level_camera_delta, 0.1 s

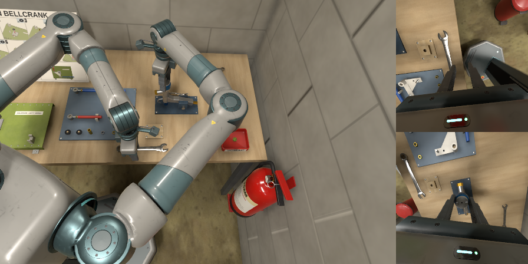R -53 833 648, 0 100 0, 28 0 96, 43. L -148 892 364, 0 100 0, 6 0 -100, 38. Base. Camera 993, 9 88 46, 99 -10 0

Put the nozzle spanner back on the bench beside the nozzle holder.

R500502501500571500490 L500500501500500500500 B500500500
